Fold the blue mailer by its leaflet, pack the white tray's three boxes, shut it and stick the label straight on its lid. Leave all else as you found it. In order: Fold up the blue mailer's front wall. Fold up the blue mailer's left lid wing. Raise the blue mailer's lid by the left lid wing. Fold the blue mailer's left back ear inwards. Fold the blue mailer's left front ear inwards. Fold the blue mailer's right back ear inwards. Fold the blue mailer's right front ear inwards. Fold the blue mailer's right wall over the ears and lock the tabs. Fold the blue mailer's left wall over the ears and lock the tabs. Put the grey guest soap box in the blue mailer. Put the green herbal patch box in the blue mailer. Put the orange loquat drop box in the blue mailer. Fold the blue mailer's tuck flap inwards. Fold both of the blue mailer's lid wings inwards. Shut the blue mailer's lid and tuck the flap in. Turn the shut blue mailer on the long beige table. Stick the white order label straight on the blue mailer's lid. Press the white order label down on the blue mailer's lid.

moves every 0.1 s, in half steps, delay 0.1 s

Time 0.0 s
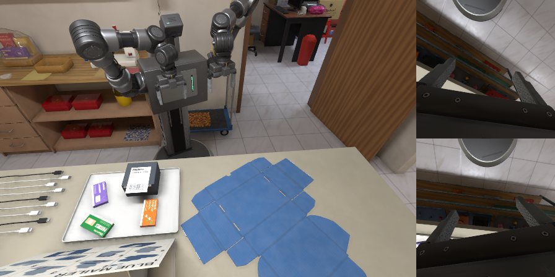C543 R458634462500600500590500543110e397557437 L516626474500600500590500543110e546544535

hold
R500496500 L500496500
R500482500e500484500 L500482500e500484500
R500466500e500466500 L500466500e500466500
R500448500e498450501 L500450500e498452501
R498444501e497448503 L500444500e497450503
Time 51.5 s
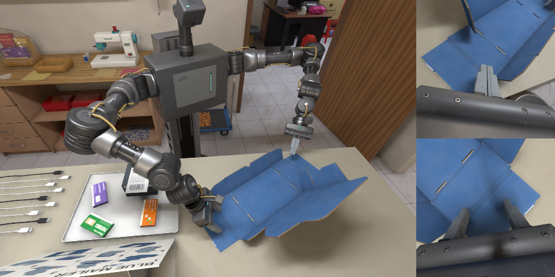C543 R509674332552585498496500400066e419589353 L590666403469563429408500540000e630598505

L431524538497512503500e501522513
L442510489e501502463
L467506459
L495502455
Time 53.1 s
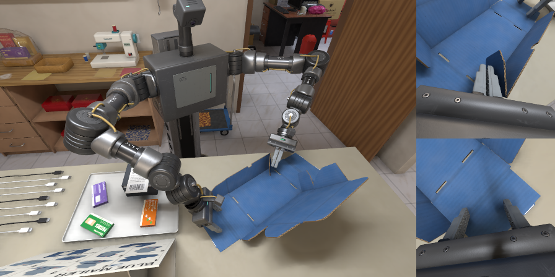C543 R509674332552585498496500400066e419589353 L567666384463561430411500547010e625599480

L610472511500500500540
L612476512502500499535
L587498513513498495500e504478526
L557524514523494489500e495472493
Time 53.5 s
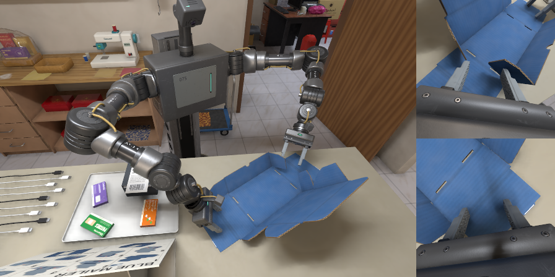C543 R509674332552585498496500400066e419589353 L586661386463562430411500547066e628598491

L536542516531490486500e489468472
L533546517531490486500
L530540516529490486500
L527536515525492488500
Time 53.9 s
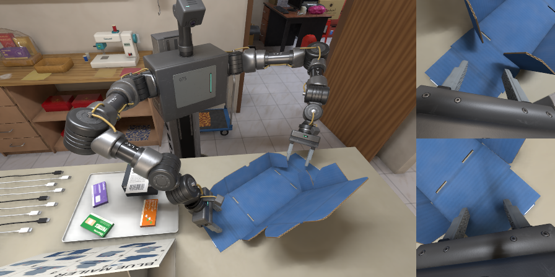C543 R509674332552585498496500400066e419589353 L594668390473577442409499541066e627593488

L521528509522494489500
L516526509518496491500
L510522503
L504522499506498498500
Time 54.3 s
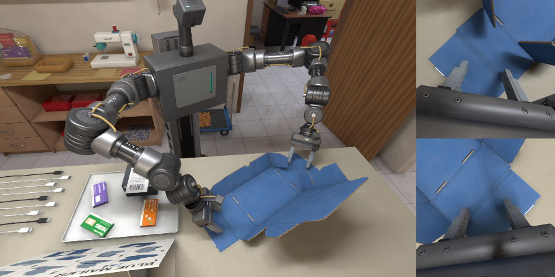C543 R509674332552585498496500400066e419589353 L598673393480585452407500538066e625590483

L500520496
L500520494
hold
L500522496
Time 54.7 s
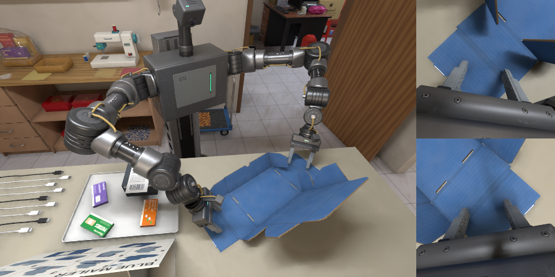C543 R509674332552585498496500400066e419589352 L598675393481586452407500537066e624590481

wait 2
R500504500501500504460
R501490497501500502460
R512482480499506492460
R524476463497512482460
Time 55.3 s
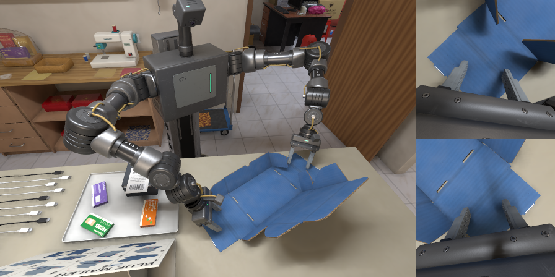C543 R509673332552585498496500400054e419588353 L598675393481586452407500538066e625590481

R528480450497516475460
R530482450499516475467
R530484450499516475500
R533486446497514475500
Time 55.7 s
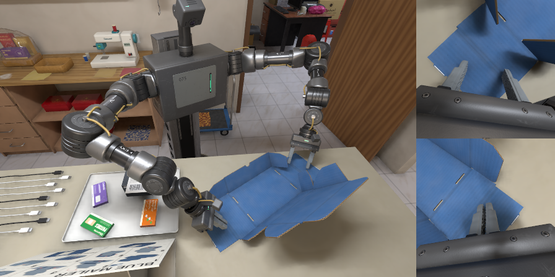C543 R514669323564576491486500401000e416592352 L598675393481586452407500538066e624590481

R539494431498510484500
R551504417499504492500e562520495
R566516429
R569524458
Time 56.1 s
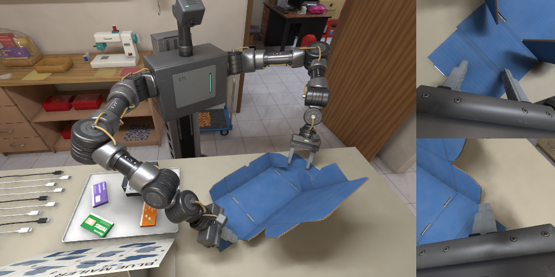C543 R522667311571570487481500402000e420597351 L598675393481586452407500538066e624590481

R542510498
R510490530
R492474555
R500474571
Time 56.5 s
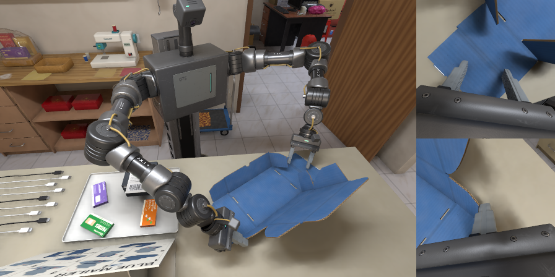C543 R528667311571570486481500402000e429598351 L598675393481586452407500537066e624590481

R521490591
R537506604
R549514592 L499520496500500500500
R557508563
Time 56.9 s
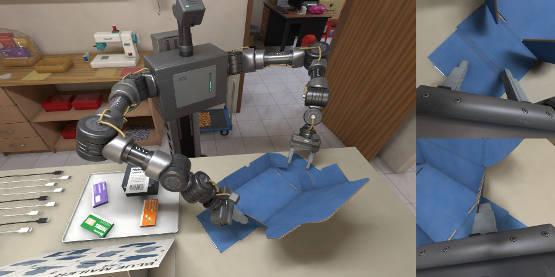C543 R531665329571569486481500402000e425594352 L598675393481586452407500537066e624590481

R559506539
R554508524e552498505
R543510511
R525508503
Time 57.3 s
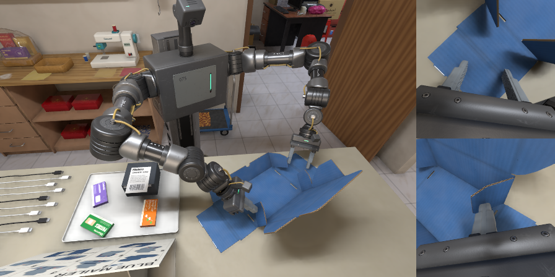C543 R541666337571570486481500402000e433594352 L598675393481585452407500537066e625590482

R476502499499494498500
R423494496500486496500
R385488492500482494500
R379488492502482493500
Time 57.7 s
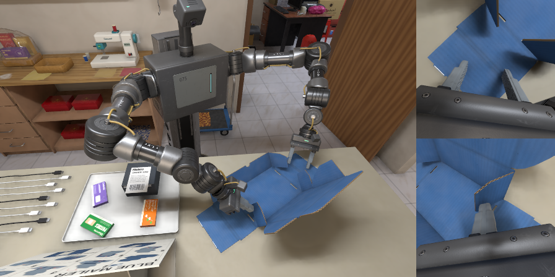C543 R534665337572568490486500401000e429594352 L598675393481585452407500537066e625590482

R381490498500482494500e373496511
R385494509500482494500
R395504535500482494500
R409518559502482493500
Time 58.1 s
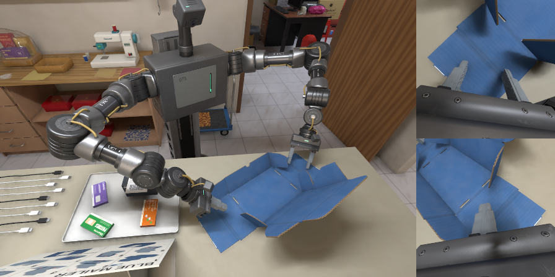C543 R511663338576565498498500400000e405594353 L598675393481585452407500537066e625590482

R428532584502480495500
R446536592500482496500e439524520
R491526576501488497500
R532512550
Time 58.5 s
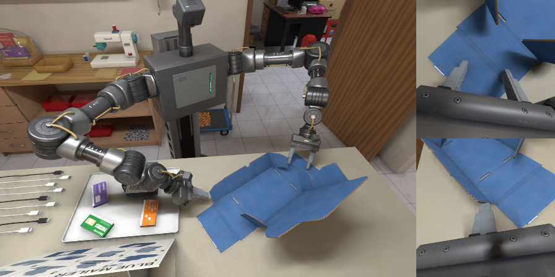C543 R498668354578562507509499400000e388599357 L598675393481586452407500537066e625590482

R551504514
R544502487
R538502466
R544502459
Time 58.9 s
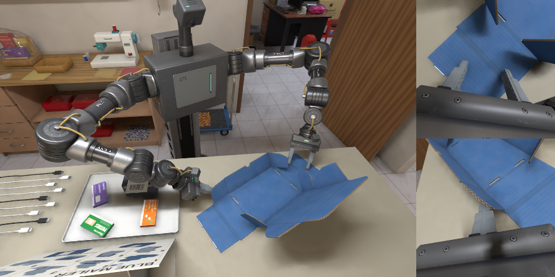C543 R506669356578562508510500401000e394599355 L598675393481585452407500537066e625590482

R558492466
R570480477e568484486
R577478498e568478488
R577484515
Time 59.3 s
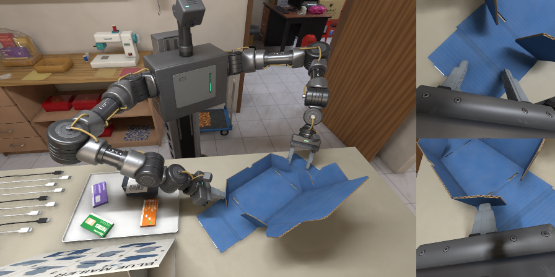C543 R516666351578562508511500401000e403598353 L598675392481586452407500537066e625590482

R565498528
R552504533
R531510531
R518508519500504500500
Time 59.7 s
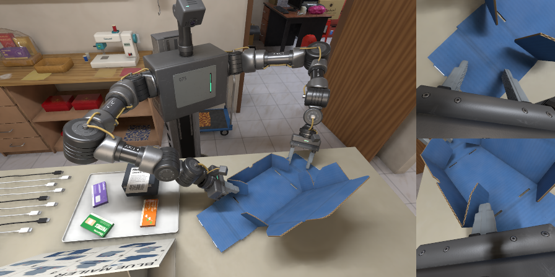C543 R527665357578562508510500401000e415597351 L598675392481585452407500537066e625590482

R490498476504524509500
R465488434510546520500
R447480405512560525500
R441480399513564527500e498438512
